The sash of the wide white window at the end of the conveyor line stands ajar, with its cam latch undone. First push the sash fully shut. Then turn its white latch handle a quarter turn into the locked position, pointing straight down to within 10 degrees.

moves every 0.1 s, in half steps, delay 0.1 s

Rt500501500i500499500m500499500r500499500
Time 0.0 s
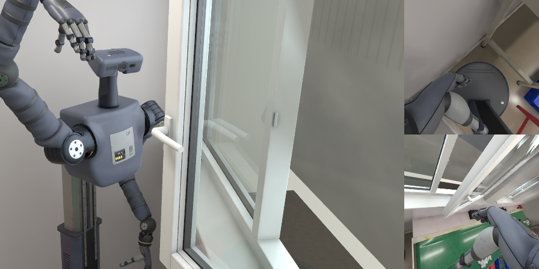C521 R422558535500600500585500447096t515488623i521606624m504606625r487607622l472604602e365579555 L444821655431566469428432514096t515512623i521394624m504394625r487393622l472395602e422716715

R508510494497500494500t500509501i500491501m500491500r500491500l500493504
R521526487491502486500t500511501i500487501m500488500r500488500l500491505
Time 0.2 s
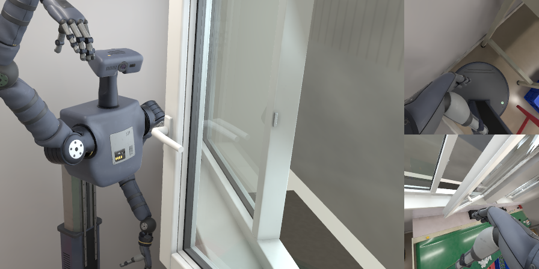C521 R422559535501600500585499447096t515489623i521604625m504606625r487606622l472604602e365579555 L444821655431566469428432514096t515512623i521394624m504394625r487393622l472395602e422716715

R532542479487502476500t500515501i500486501m500488500r500488500l501491504
R540554474484502470500t500513500i500488500m500488500r500488500l501490504
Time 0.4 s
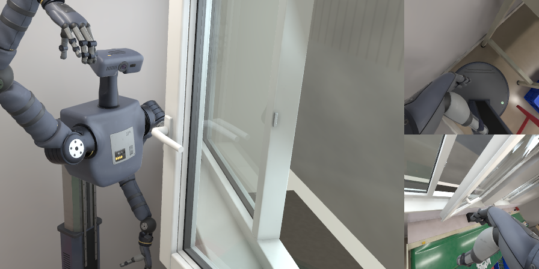C521 R426562533507600496584492447083t515497624i521595625m504597625r488597622l472597606e362582553 L444821655431566469428432514096t515512623i521394624m504394625r487393622l472395602e422716715

R544558470483502469500t500513500i500488500m500488500r500488500l500492503
R545558472482502468500t500513500i500489500m500488500r500488500l500487502
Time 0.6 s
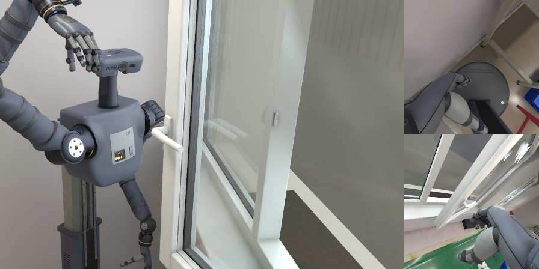C521 R429566531515598492583483447072t515504624i521589626m504592625r488592622l473594607e356588549 L444821655431566469428432514096t515512623i521394624m504394625r487393622l472395602e422716715

R548558474483504466500t500513500i500488500m500488500r500488500l500487501
R548560474483502466500t500510500i500494500m500488500r500489500l500490499
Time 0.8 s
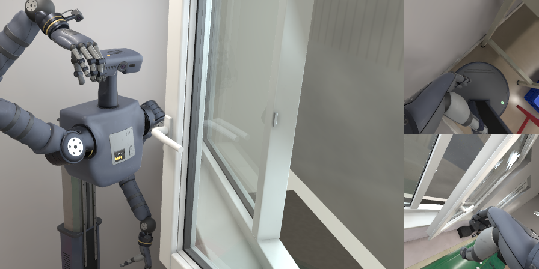C521 R436574527530594483578466448053t515513624i521580626m504582625r488582622l472584610e351596544 L444821654432566469428432514096t515512623i521394624m504394625r487393622l472395602e422716715

R547560473483502469500t501510499i500494499m500497499r500494500l500495499
R545560472483502469500t500499500i500497500m500497500r500497500l500499500
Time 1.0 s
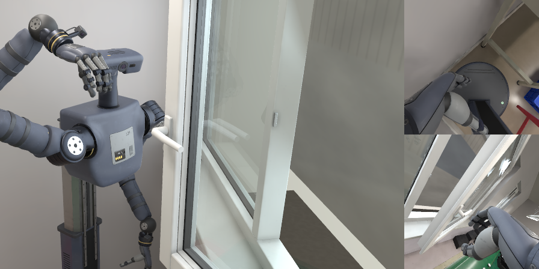C521 R441580524541588477573453450041t515520624i521575626m504575625r488575622l472577609e348604539 L444821655431566469428432514096t515512623i521394624m504394625r487393622l472395602e422716715

R544560470482504468500t500505499i500495499m500497499r500498500l500498500
R544560473482502468500t501520495i500488498m500491499
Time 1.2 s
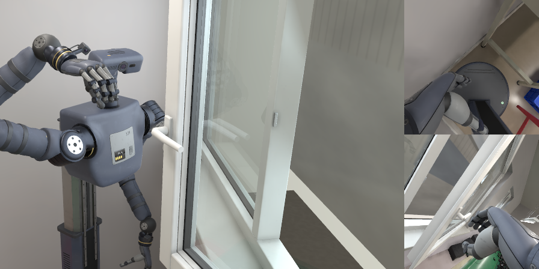C521 R447586520550581471566442452038t515521624i521573625m504575625r488574622l472577609e347613533 L444821655432566469428432514096t515512623i521394624m504394625r487393622l472395602e422716715

R545558474483502469500t500505500i500497500m500499500
R545556474483502469500t501515497i500493499m500496500
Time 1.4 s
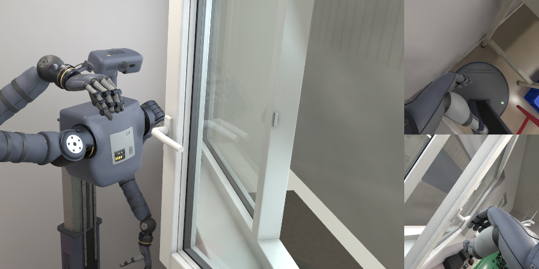C521 R451592517560573466558431456021t516532622i521566624m504570624r488573622l472575609e348623527 L444821655432566469428432514096t515512623i521394624m504394625r487393622l472395602e422716715

R544556473482504468500t499487503i500507502m500503501
R544554476482504468500i500506501
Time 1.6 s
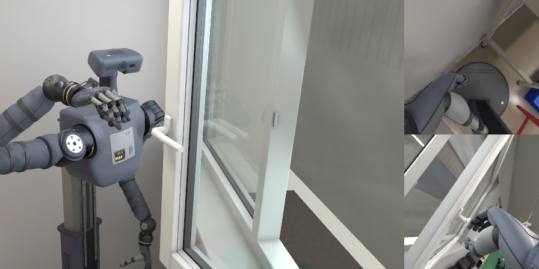C521 R457598514567563461549422461018t516534622i521565624m504570625r488573622l472575609e352634521 L444821655432566469428432514096t515512623i521394624m504394625r487393622l472395602e422716715

R544554476483504469500t499487502e572638467
R542552477483504469500e566640487
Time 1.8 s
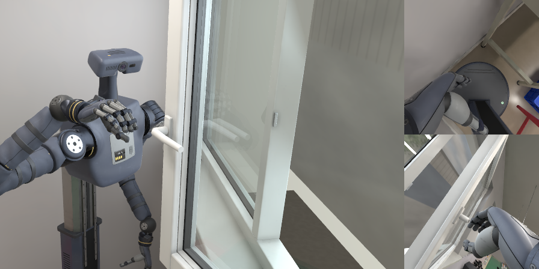C521 R460602512572554457542416464029t515527624i521570626m504571625r488573622l472575609e360649515 L444821655432566469428432514096t515512623i521394624m504394625r487393622l472395602e422716715

R541550479482504468500e561640507
R540548480482504468500e559638525
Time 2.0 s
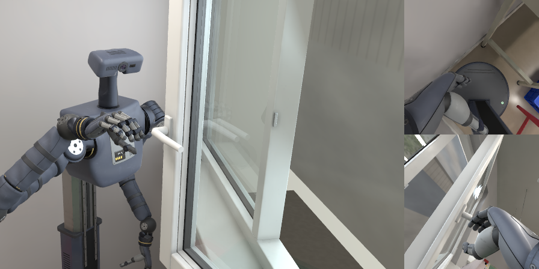C521 R466609509579540453528409470036t515522624i521572626m504572625r488573622l472575609e367664513 L444821654431566470428432514096t515512623i521394624m504394625r487393622l472395602e422716715

R538546482482504468500
R538544482482504468500
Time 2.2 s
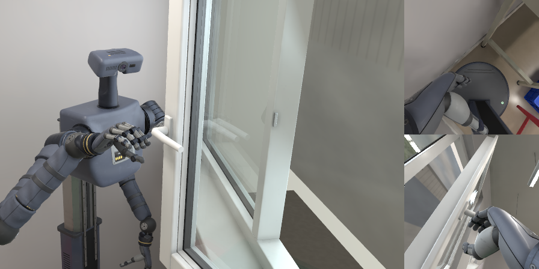C521 R471613507582527449517404476036t515521624i521573626m504572625r488573622l472575609e373679515 L444821655431566470428432514096t515512623i521394624m504394625r487393622l472395602e422716715

R538542484482502470500
R535538487483502472500
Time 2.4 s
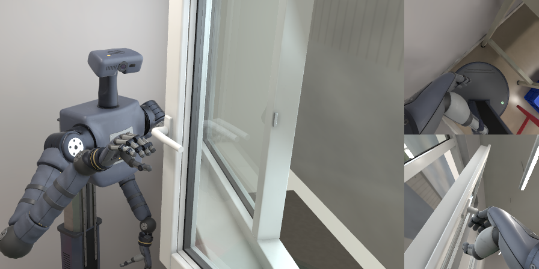C521 R475618505584513447505402483036t515521624i521573626m504572625r488573622l472575609e380694521 L444821654431566470428432514096t515512623i521394624m504394625r487393622l472395602e422716715

R528530491487504476500
R521522496490502482500
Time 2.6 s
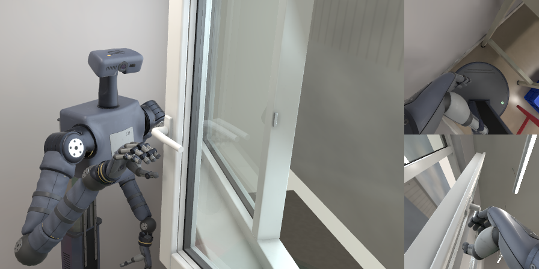C521 R479621504584502446495401488036t515521624i521573626m504572625r488573622l472575609e388705530 L444821654431566470428432514096t515512623i521394624m504394625r487393622l472395602e422716715

R513510499493500490500
R504504499
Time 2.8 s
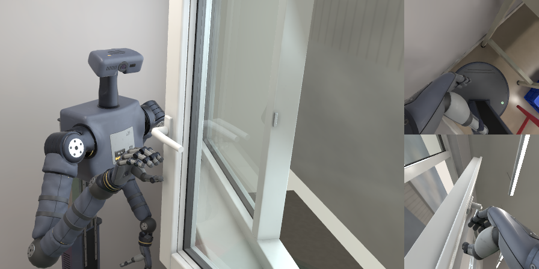C521 R481623504584495446489401492036t515521624i521573626m504572625r488573622l472575609e394712537 L444821655431566469428432514096t515512623i521394624m504394625r487393622l472395602e422716715

hold
hold
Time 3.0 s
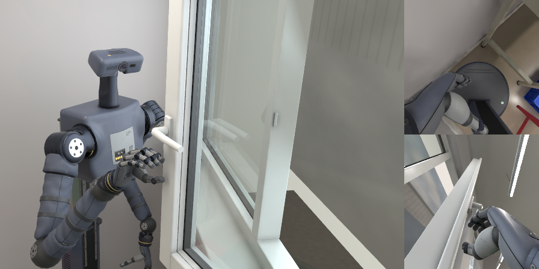C521 R481623504584494446489401493036t515521624i521573626m504572625r488573622l472575609e395714538 L444821655431566469428432514096t515512623i521394624m504394625r487393622l472395602e422716715

R501500499
R511500506
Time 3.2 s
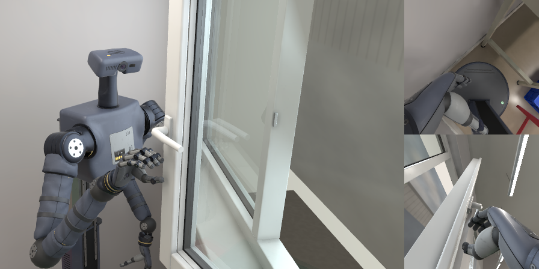C521 R481623503584494446489401492036t515521624i521573626m504572625r488573622l472575609e395714538 L444821654431566469428432514096t515512623i521394624m504394625r487393622l472395602e422716715

R521500513
R533500518497500503500
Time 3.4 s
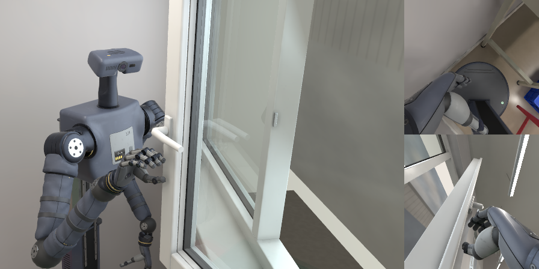C521 R482623504584495446489401493036t515521624i521573626m504572625r488573622l472575609e396714538 L444821655431566469428432514096t515512623i521394624m504394625r487393622l472395602e422716715

R542498525494498506500
R557498534493494510500
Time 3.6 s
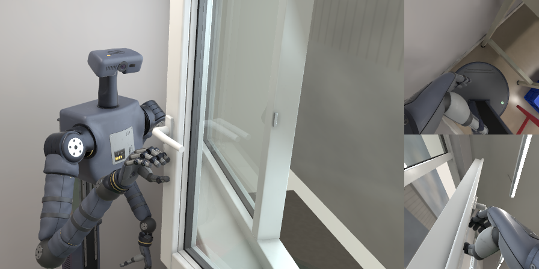C521 R485623506584495446490401494036t513521624i520572625m504572625r488573622l472575609e399714538 L444821654432566470428432514096t515512623i521394624m504394625r487393622l472395602e422716715

R568498539492492514500t502500500
R577498542489492517500t501500500i501500500
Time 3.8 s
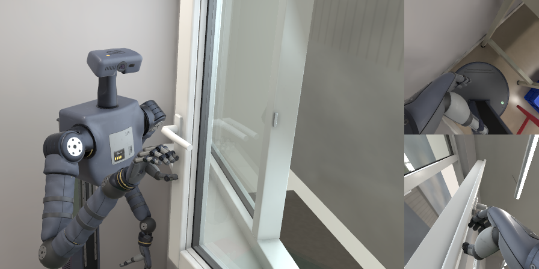C521 R491623509585497448494400496036t515521624i520572625m504572625r488573622l472575609e402713537 L444821654432566470428432514096t515512623i521394624m504394625r487393622l472395602e422716715

R582496542490492518500
R584496541493492518500e544456462
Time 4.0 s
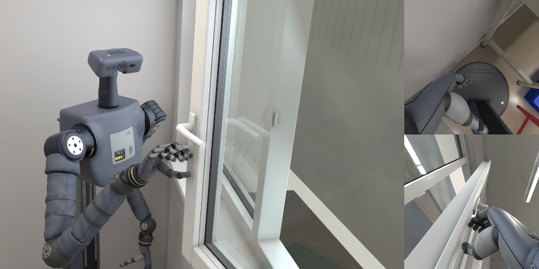C521 R498623513586499449499400499036t515521624i521573625m504572625r488573622l472575609e406710534 L444821655432566469428432514096t515512623i521394624m504394625r487393622l472395602e422716715

R582496539493492518500
R582496537494490520500
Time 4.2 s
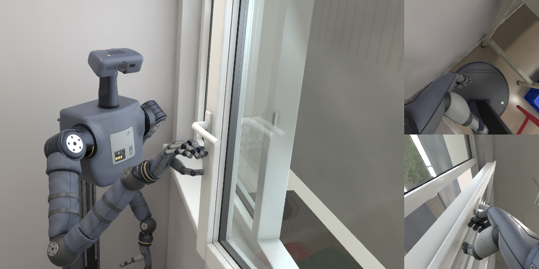C521 R509622519588505452507400503036t515521624i521572625m504572625r488573622l472575609e411705530 L444821655431566469428432514096t515512623i521394624m504394625r487393622l472395602e422716715

R584496535494490520500
R579496531496492518500
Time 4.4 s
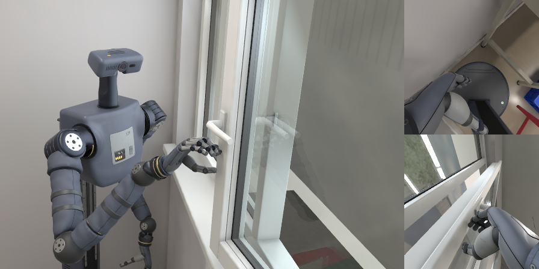C521 R518622523589510455514401505036t515521624i521572625m504572625r488573622l472575609e417700527 L444821654431566469428432514096t515512623i521394624m504394625r487393622l472395602e422716715

R574496528497494517500
R565496522500494514500
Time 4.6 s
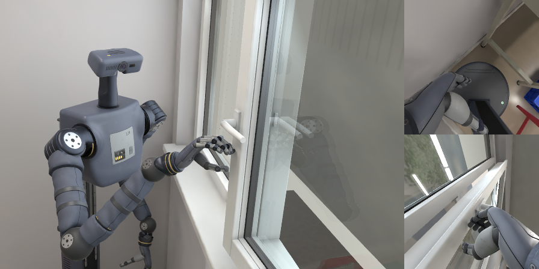C521 R527622526589516457521402507036t515521624i521572625m504572625r488573622l472575609e423695525 L444821654431566470428432514096t515512623i521394624m504394625r487393622l472395602e422716715

R555496518501494513500
R547496513501496513500
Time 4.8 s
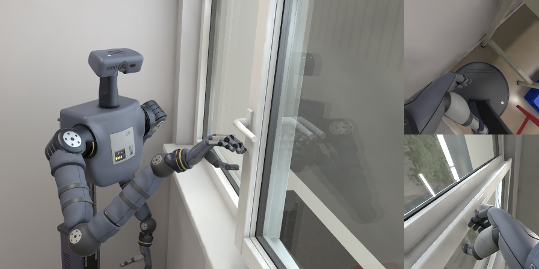C521 R534622528589520459525404508036t515521624i521572625m504572625r488573622l472575609e428691524 L444821655431566469428432514096t515512623i521394624m504394625r487393622l472395602e422716715

R541496513500496511500
R535498510500498508500
